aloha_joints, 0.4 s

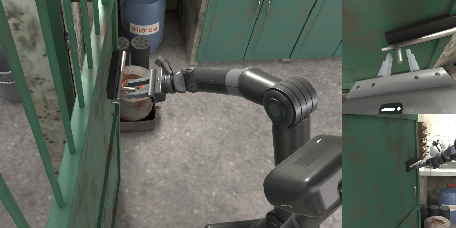R joints -24 22 4 111 97 47 52, 543 436 1049, 16 91 -38, 98 -18 -1, 40. Camera -313 511 2128, 56 -15 -81, -13 -99 9
[-0.413, 0.378, 0.069, 1.940, 1.699, 0.820, 0.903, 0.36]

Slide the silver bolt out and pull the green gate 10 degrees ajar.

[-0.339, 0.276, 0.034, 2.018, 1.614, 0.907, 0.945, 0.36]
